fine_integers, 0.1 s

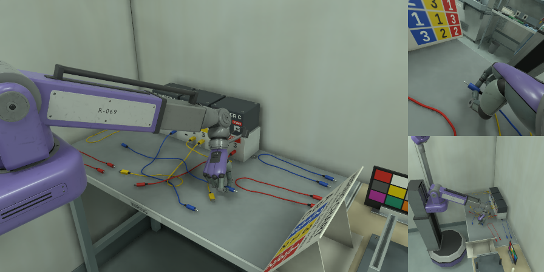R 550 -152 790, 14 -26 -96, -93 -37 -4, 0, tips 18 36 104, 19 59 104, 7 33 73, -8 29 67, -17 31 59. Base. Camera -95 -701 1423, 62 63 -46, 70 -71 -2
55039,-15213,79000,24630,-16759,3996,0,1785,3565,10408,1867,5904,10444,678,3258,7284,-791,2932,6658,-1707,3079,5887,0,0,0

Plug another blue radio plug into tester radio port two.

55047,-14798,79832,24909,-16396,4024,0,1812,3721,10275,1914,5450,10205,673,3278,7276,-806,2987,6583,-1667,3093,5978,0,9,-1
